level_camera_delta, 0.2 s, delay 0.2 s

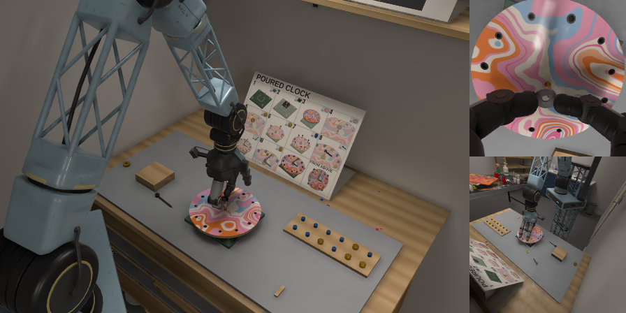R -8 827 913, 0 100 0, 40 0 92, 15, tips 0 -22 158, 30 100 174, 0 16 160, -30 101 173. Camera 1778, 1 59 80, 100 -2 0

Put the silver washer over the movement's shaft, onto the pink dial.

R502505502500500500485t500504498i500500500m500495498r500500500
